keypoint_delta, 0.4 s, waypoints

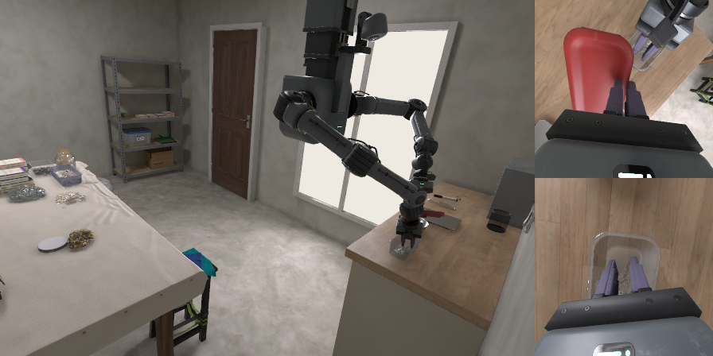R 660 653 1094, 29 91 29, 87 -12 -47, 24. L 720 526 1190, -7 89 -44, -97 3 22, 11. Base. Camera 814, 3 34 94, 100 -8 0

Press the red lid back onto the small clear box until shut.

R494467494 L495503486509513536486512533 B500500500
